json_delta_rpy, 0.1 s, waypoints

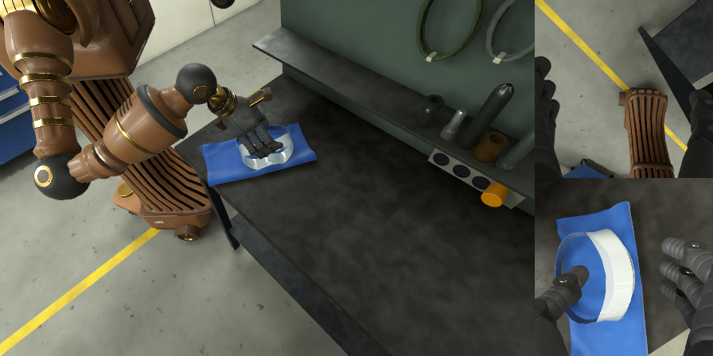R 542 -369 151, 52 18 -84, 21 -97 -8, 69, tips 0 -44 145, 23 43 146, 0 43 146, -23 43 147. L 699 237 112, 0 0 -100, 0 -100 0, 126, tips 0 76 145, 23 -74 147, 0 -74 147, -23 -74 147. Camera 591 -869 696, -7 56 -83, 100 2 -7

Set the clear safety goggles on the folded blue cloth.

{"right": {"position": {"x": 27.1, "y": -40.7, "z": 41.1}, "rotation": {"roll": -3.6, "pitch": 10.0, "yaw": -0.4}, "thumb": {"thumb_x": 0.0, "thumb_y": -0.4, "thumb_z": 0.0}, "index": {"index_x": 0.0, "index_y": 0.1, "index_z": -0.2}, "middle": {"middle_x": 0.0, "middle_y": 0.4, "middle_z": -0.3}, "ring": {"ring_x": 0.0, "ring_y": 0.4, "ring_z": -0.4}}, "left": {"position": {"x": -0.2, "y": -2.0, "z": -0.4}, "rotation": {"roll": 0.0, "pitch": 0.1, "yaw": 0.0}}}
